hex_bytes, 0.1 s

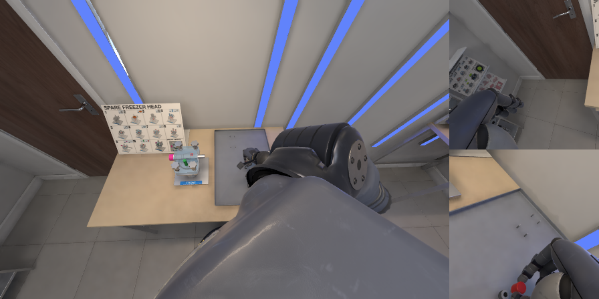R 121 727 398, 0 100 0, -30 0 95, 4, tips 15 32 124, 16 59 125, 7 44 66, -10 41 57, -21 41 52. L -571 263 -161, 0 100 0, 74 0 -67, 96, tips 15 12 123, 21 -106 124, 4 -106 125, -13 -107 122, -28 -104 102. Base. Head -48 56. Camera 799, 0 83 55, 100 0 0

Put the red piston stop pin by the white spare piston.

881820712800800800FFF800800800800800800800800800800800800800800800800800800800800800000800800800800800800800800800800800800800800800800800800800800
